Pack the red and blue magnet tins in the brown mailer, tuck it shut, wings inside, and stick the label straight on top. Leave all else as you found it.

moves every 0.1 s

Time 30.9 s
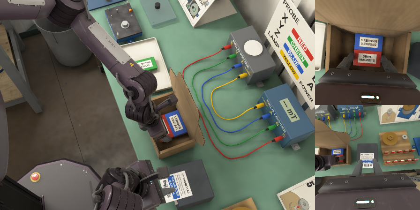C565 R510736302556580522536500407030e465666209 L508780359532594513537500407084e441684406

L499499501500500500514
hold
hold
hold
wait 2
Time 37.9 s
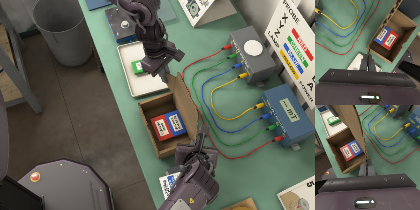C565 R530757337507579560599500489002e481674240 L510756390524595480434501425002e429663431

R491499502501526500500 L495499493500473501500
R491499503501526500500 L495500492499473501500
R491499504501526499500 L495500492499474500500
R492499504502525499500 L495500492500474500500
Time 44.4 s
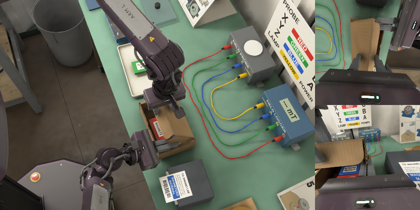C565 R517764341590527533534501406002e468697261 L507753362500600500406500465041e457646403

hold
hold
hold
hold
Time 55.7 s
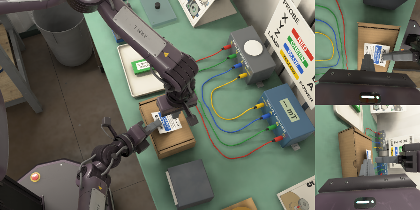C565 R504766357568538563538409515000e465698250 L516764362499600501406499465000e460655393

L498518500
L498514500
L498509500
L499504500
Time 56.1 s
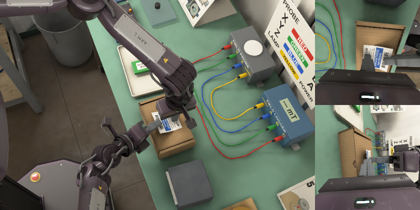C565 R504766357568538563538409515000e465698250 L516769362499600500406500465000e460659390

L499504500
hold
hold
hold
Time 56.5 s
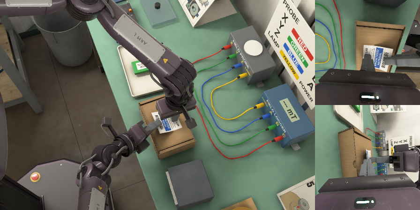C565 R504766357568538563538409515000e465698250 L516769362499600500406499465000e460659390

R499500500500500500513
hold
hold
hold
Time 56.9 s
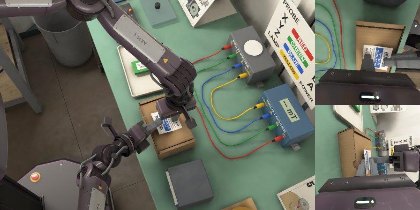C565 R504766357568538563538409515013e465698250 L516769362499600500406499465000e460659390

R498500499
hold
R498500498
R496498497
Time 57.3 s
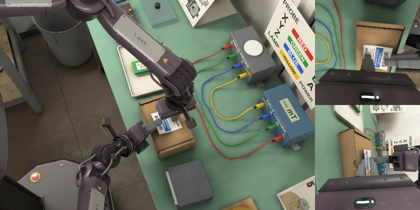C565 R503766357568538563538409515013e465698250 L516769362499600500406499465000e460659390

R493496494 L498502500
R490493490 L498497500
R487490485 L493493498
R484487482e503492483 L486490495
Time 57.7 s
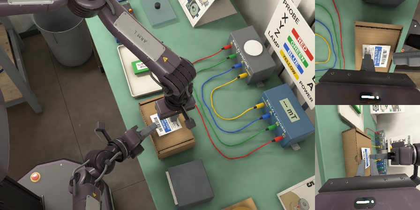C565 R499763351568539563538409515013e464697245 L514768361499600500406499465000e460658392

R484483477 L483495495
R485480473 L485504496
R486480471 L490508498
R488481472 L496508499
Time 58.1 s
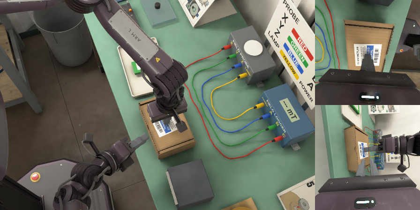C565 R493754339568539563538409515013e465692234 L509769359499600501406500465000e459659395

R491484477
R493489484
R496494492 L497497499
L494491498
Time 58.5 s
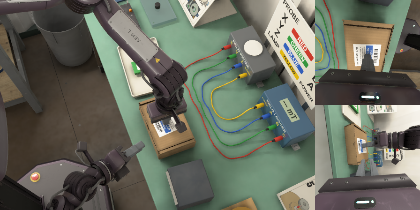C565 R491750333568538563538409515013e464688226 L509769359499600501406500465000e459659395

R499499500 L489490497
L483496495
L484503496
L491508498
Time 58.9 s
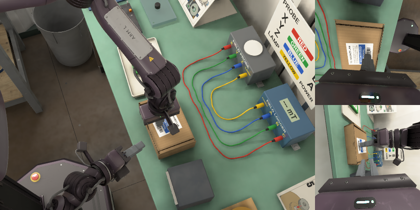C565 R491750333568538563538409515013e464688226 L504767357500600501406500465000e458658399

L497509500
L499506500
hold
hold
hold
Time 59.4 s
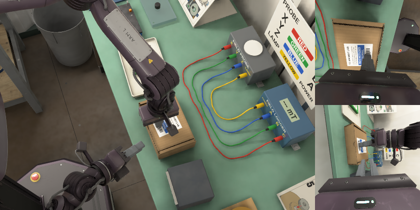C565 R491750333568538563538409515013e464688226 L503770357500600501406500465000e458659398

hold
R499499500500500500540 L499492501500500500540e501493501
R499499500500500500540 L497480502500500500540e501486506
R499499500500500500540 L493466508500499500540e497480517
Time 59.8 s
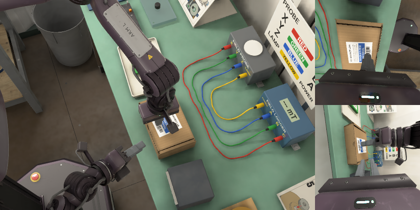C565 R491750333568538563538409515023e464688226 L503764357499600501406499465002e458656400

R498499501500500500540 L487457516500500500540e492474527
R497499501500500500540 L483454522500500500540e487472532
R498500501500500500540 L482455523500500500540e484474531
R499500500500500500540 L485463520500500500540e486480525
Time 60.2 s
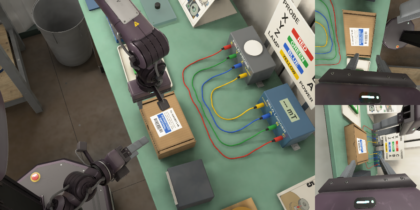C565 R491750333568538563538409515073e464688226 L497746365500600501407500464052e452644414

R499499500500500500537 L489473515500500501540e489486516
L494485507500500501540e495492507
L498495502500500500529
hold
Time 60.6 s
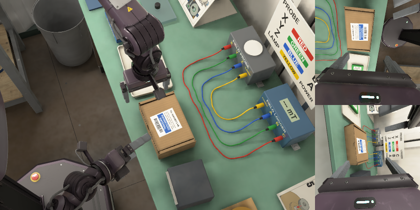C565 R491750333568539563538409515110e464688226 L494739369500600500407500464110e448640419

R499500500 L498500499
L498500499500500501460
L501502499500500500460
L505505498500500500460
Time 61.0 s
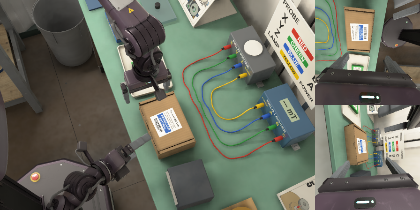C565 R491750333568539563538409515110e464688226 L494740369500600500407500464110e448640418

L509511496
L512515494
L514517493500500499460
L515517493500500499460
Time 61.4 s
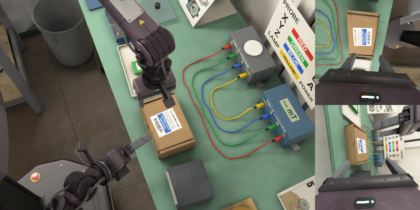C565 R491750333568539563538409515110e464688226 L501747366499600500407499464064e452644413

L516518493500500500460
L516518493500500500460
L515517493500500499460
L515517494500500499472
